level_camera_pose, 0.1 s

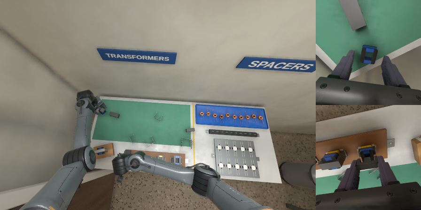R -161 857 4, 1 98 18, -100 0 7, 41. L -401 887 311, 1 100 0, -72 0 -69, 61. Base. Head 0 69. Camera 1733, 0 93 36, 100 0 0
R460714251501598518400500507041 L400722328501600500428500431061 B500500500 E500500

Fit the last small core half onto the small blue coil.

R460714251501598518400500507036 L399722328500600500428500430061
